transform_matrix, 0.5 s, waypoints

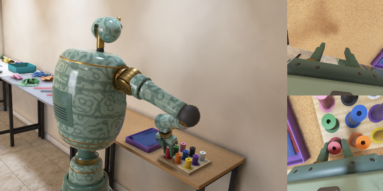R 310 -306 26, 33 1 -94, 0 -100 -1, 36. L 395 332 156, 1 -1 -100, 10 -100 1, 60. Base. Camera -836 -1204 754, 69 67 -28, 71 -70 8
right matrix: 0.943 0.000 0.334 0.310 -0.003 -1.000 0.007 -0.306 0.334 -0.008 -0.943 0.026; gripper: 0.036
left matrix: 0.995 0.095 0.006 0.395 0.095 -0.995 -0.010 0.332 0.005 0.010 -1.000 0.156; gripper: 0.060
base: 0.000 0.000 0.000

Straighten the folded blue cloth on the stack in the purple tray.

right matrix: 0.946 0.000 0.325 0.311 -0.002 -1.000 0.007 -0.306 0.325 -0.007 -0.946 0.031; gripper: 0.047
left matrix: 0.995 0.095 0.005 0.395 0.095 -0.995 -0.010 0.332 0.004 0.011 -1.000 0.156
